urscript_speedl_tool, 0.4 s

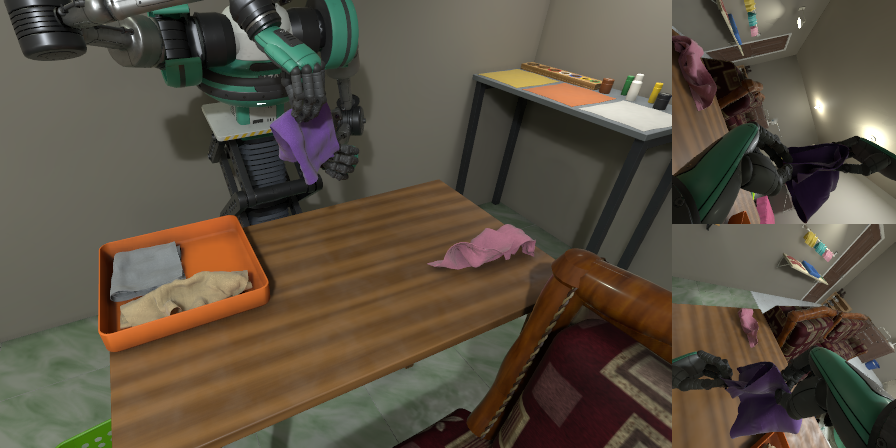R -54 237 693, 1 100 -1, 88 -1 -47, 1, tips 16 42 122, 21 58 125, 4 58 124, -12 54 122, -27 56 109. L -17 340 767, -44 -46 -77, -86 -1 50, 0, tips 16 -43 121, 21 -56 124, 4 -57 124, -13 -55 121, -28 -57 109. Base. Camera 541, 0 56 83, 100 -1 0

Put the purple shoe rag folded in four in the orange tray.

speedl(in_tool([0.000, 0.000, 0.000, 0.00, 0.00, 0.00]), a=5) # right
rq_move(255) # right
set_thumb([0.000, 0.000, 0.000]) # right
set_index([0.000, 0.000, 0.000]) # right
set_middle([0.000, 0.000, 0.000]) # right
set_ring([0.000, 0.000, 0.000]) # right
set_little([0.000, 0.000, 0.000]) # right
speedl(in_tool([0.000, 0.000, -0.006, 0.00, 0.00, 0.00]), a=5) # left
rq_move(218) # left
set_thumb([0.000, 0.037, 0.011]) # left
set_index([0.001, -0.024, 0.005]) # left
set_middle([0.000, -0.014, 0.003]) # left
set_ring([0.000, -0.022, 0.000]) # left
set_little([0.000, -0.014, 0.000]) # left
set_base([0.000, 0.000, 0.000])
